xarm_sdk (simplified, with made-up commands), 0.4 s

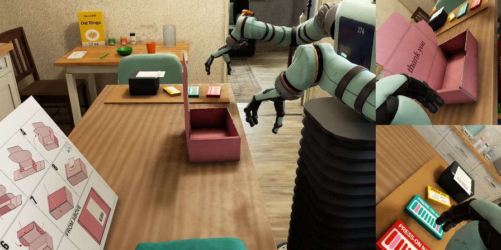R 411 -407 963, 0 0 -100, 98 -22 0, 70, tips 12 -2 104, 18 81 105, 3 81 105. L 388 199 1009, 4 -4 -100, -68 74 -5, 44, tips 13 -11 104, 18 -68 105, 3 -68 105. Base. Camera 608 932 1363, -5 -90 -42, -100 6 -2
right.set_servo_cartesian([410.6, -407.2, 962.8, -180.0, 0.2, 77.2])
right.set_gripper_position(738)
right.move_thumb(12.5, -1.9, 104.3)
right.move_index(18.0, 80.6, 105.3)
right.move_middle(3.2, 80.6, 105.2)
left.set_servo_cartesian([387.6, 198.8, 1009.0, -176.9, 0.1, -137.4])
left.set_gripper_position(464)
left.move_thumb(12.7, -11.1, 104.3)
left.move_index(17.6, -67.7, 104.9)
left.move_middle(3.2, -67.7, 104.8)
base.move(0.0, 0.0, 0.0)

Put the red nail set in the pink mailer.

right.set_servo_cartesian([424.1, -415.9, 923.7, -179.9, 0.2, 77.7])
right.set_gripper_position(739)
right.move_thumb(12.6, -1.8, 104.3)
right.move_index(18.0, 80.8, 105.2)
right.move_middle(3.2, 80.8, 105.2)
left.set_servo_cartesian([387.7, 199.0, 1008.9, -176.9, 0.0, -137.4])
left.set_gripper_position(466)
left.move_thumb(12.5, -11.4, 104.2)
left.move_index(17.5, -67.8, 104.9)
left.move_middle(3.3, -67.0, 104.8)
base.move(0.1, -0.1, 0.0)
